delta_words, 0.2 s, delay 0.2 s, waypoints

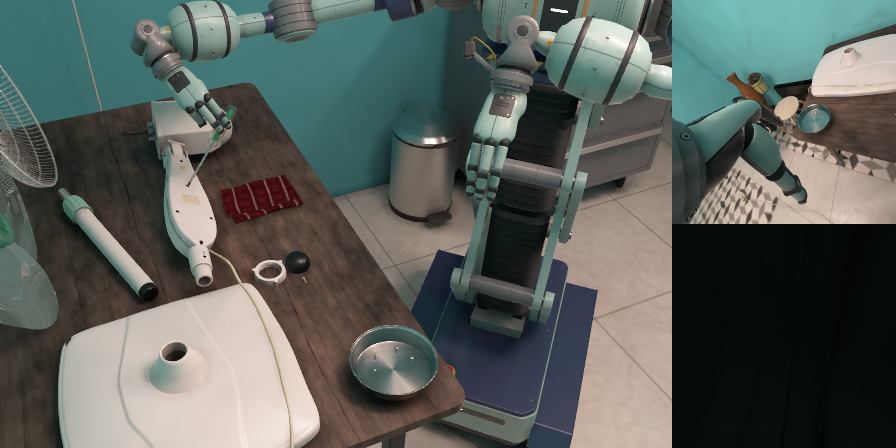R -243 774 1260, 45 89 11, 41 -9 -91, 16, tips 14 32 123, 23 64 125, 6 62 124, -10 43 55. L 239 684 959, 0 100 0, 37 0 93, 96, tips 15 12 123, 21 -106 124, 4 -106 125, -13 -107 122. Camera 982, 0 64 77, 100 0 0

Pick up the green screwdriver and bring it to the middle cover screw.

R down 6 away 2 tipaway 0 close 14t502523491i498487496m499490496r500500500 L down 1
